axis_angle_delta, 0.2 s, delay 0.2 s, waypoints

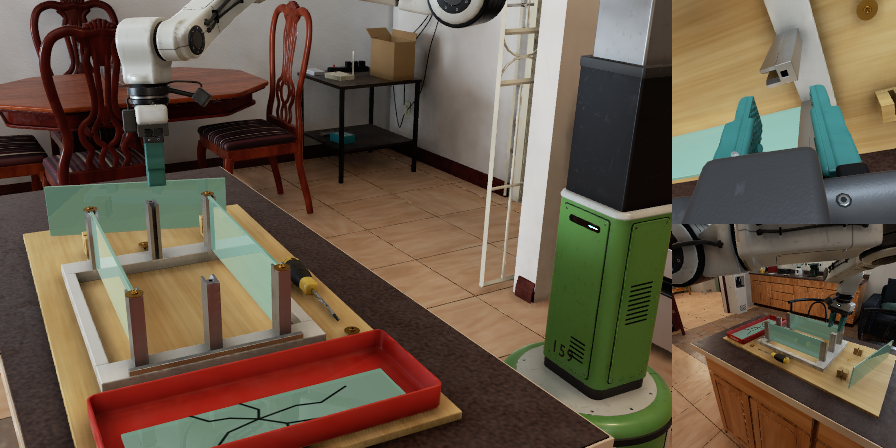R 858 -118 175, 2 12 -99, -16 -98 -12, 39. Base. Camera 1111 1123 551, -40 -85 -35, -90 43 1

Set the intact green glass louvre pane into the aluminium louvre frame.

position: 0.2 -10.1 0.0; rotation: -0.95 0.24 -0.21 0.4
base: 0.0 0.0 0.0
